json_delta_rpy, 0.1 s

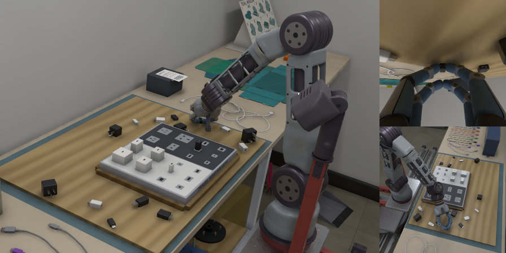R 764 -240 38, 44 -60 -67, 80 59 0, 8, tips 18 -11 145, 18 13 146, -18 6 143, -18 -6 143. Base. Camera 109 1214 789, 39 -81 -45, -87 -48 11

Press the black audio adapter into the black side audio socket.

{"arm": {"grip": 0.00, "thumb": {"thumb_x": 0.0, "thumb_y": -4.6, "thumb_z": 2.7}, "index": {"index_x": 0.0, "index_y": 5.6, "index_z": 4.1}, "middle": {"middle_x": 0.0, "middle_y": 6.0, "middle_z": 4.4}, "ring": {"ring_x": 0.0, "ring_y": -5.8, "ring_z": 4.3}}}
